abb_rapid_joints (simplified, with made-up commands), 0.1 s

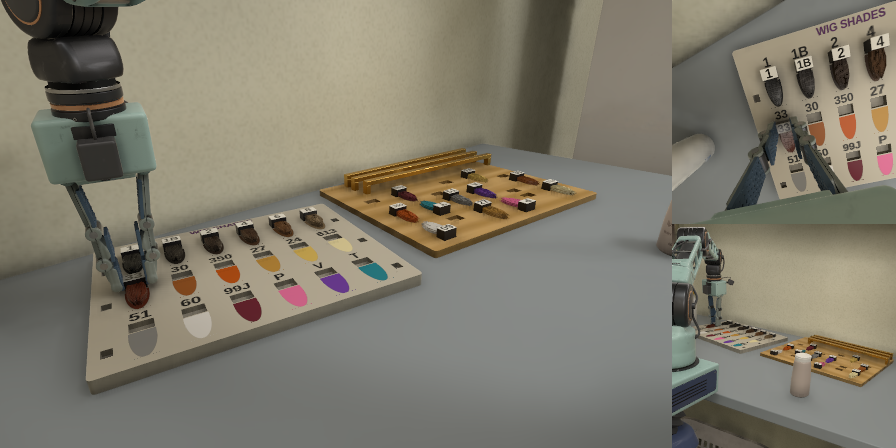R joints -32 62 -7 44 4 70 39, 644 334 42, 9 -1 -100, -19 -98 -1, 23. Torso joints 351. Base. Camera 156 405 275, 73 -56 -40, -62 -78 -4
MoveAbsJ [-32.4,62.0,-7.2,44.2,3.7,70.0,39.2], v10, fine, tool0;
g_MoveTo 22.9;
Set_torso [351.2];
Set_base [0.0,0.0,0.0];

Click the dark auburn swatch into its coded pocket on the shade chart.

g_MoveTo 36.1;
